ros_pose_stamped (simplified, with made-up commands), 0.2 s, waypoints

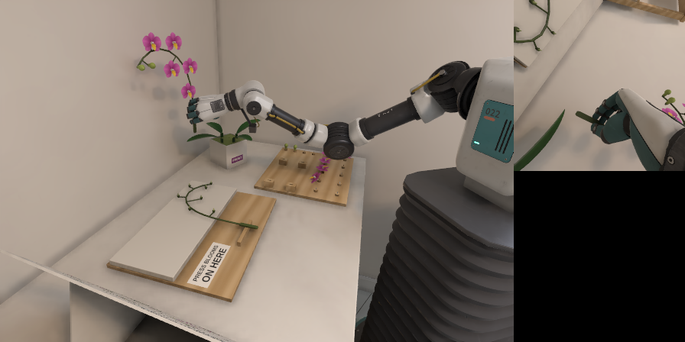R 660 -558 1035, 52 -75 -41, 83 56 0, 3, tips 16 36 124, 22 57 126, 4 53 125, -12 50 121, -28 54 109. Base. Camera 689 412 1333, -22 -86 -46, -97 24 2
pose: {position: {x: 0.6605, y: -0.5584, z: 1.0347}, orientation: {x: 0.393, y: 0.742, z: -0.252, w: 0.481}}
gripper: {position: 0.0035}
thumb: {thumb_x: 0.0158, thumb_y: 0.0364, thumb_z: 0.1242}
index: {index_x: 0.0216, index_y: 0.0567, index_z: 0.1259}
middle: {middle_x: 0.0043, middle_y: 0.0531, middle_z: 0.1247}
ring: {ring_x: -0.0122, ring_y: 0.0499, ring_z: 0.1207}
little: {little_x: -0.0276, little_y: 0.0537, little_z: 0.1090}
base: {forward: 0.0000, left: 0.0000, turn_left: 0.000}

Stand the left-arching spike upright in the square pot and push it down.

pose: {position: {x: 0.6609, y: -0.5571, z: 1.0352}, orientation: {x: 0.393, y: 0.742, z: -0.252, w: 0.482}}
gripper: {position: 0.0000}
thumb: {thumb_x: 0.0165, thumb_y: 0.0501, thumb_z: 0.1193}
index: {index_x: 0.0208, index_y: 0.0468, index_z: 0.1220}
middle: {middle_x: 0.0043, middle_y: 0.0491, middle_z: 0.1227}
ring: {ring_x: -0.0120, ring_y: 0.0481, ring_z: 0.1199}
little: {little_x: -0.0276, little_y: 0.0536, little_z: 0.1089}
base: {forward: -0.0218, left: -0.0315, turn_left: -0.018}
